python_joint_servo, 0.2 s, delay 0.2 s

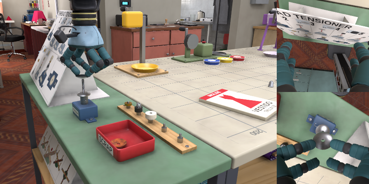R joints 106 11 -106 88 106 -78 -36, 452 19 100, 0 0 -100, -34 94 0, 21, tips 18 -18 109, 19 19 109, -19 14 106, -19 -14 107. L joints 144 42 -130 75 -55 101 -68, 498 312 329, 0 0 -100, 0 -100 0, 112, tips 19 66 131, 19 -66 131, -19 -66 131, -19 66 131. Torso joints 643. Camera 151 -556 272, 60 73 -32, 77 -63 0
right.servo_j([1.850, 0.185, -1.859, 1.535, 1.855, -1.355, -0.635])
right.gripper.move(0.021)
right.move_thumb(0.018, -0.018, 0.109)
right.move_index(0.019, 0.019, 0.109)
right.move_middle(-0.019, 0.014, 0.106)
right.move_ring(-0.019, -0.014, 0.107)
left.servo_j([2.510, 0.731, -2.265, 1.303, -0.951, 1.765, -1.179])
left.gripper.move(0.112)
left.move_thumb(0.019, 0.066, 0.131)
left.move_index(0.019, -0.066, 0.131)
left.move_middle(-0.019, -0.066, 0.131)
left.move_ring(-0.019, 0.066, 0.131)
torso.move(0.643)

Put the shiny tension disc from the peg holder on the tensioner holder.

right.servo_j([1.843, 0.188, -1.863, 1.539, 1.848, -1.347, -0.634])
right.gripper.move(0.007)
right.move_thumb(0.018, -0.016, 0.107)
right.move_index(0.019, 0.015, 0.106)
right.move_middle(-0.019, 0.014, 0.107)
